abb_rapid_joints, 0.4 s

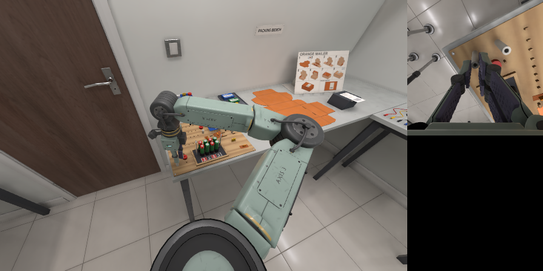R joints 42 98 -77 127 -75 95 -2, 570 141 60, 0 0 -100, 100 -3 0, 11. Torso joints 590. Base. Head 4 44. Camera 238 6 518, 72 5 -70, 7 -100 0
MoveAbsJ [42.3,98.4,-76.9,126.9,-75.5,95.4,-2.0], vmax, fine, tool0;
g_MoveTo 11.4;
Set_torso [590.3];
Set_base [0.0,0.0,0.0];
Set_head [4.3,44.1];

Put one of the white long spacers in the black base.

MoveAbsJ [42.1,101.7,-71.3,124.0,-69.8,98.5,-2.8], vmax, fine, tool0;
g_MoveTo 6.5;
Set_base [0.0,0.1,0.0];
Set_head [4.1,44.1];
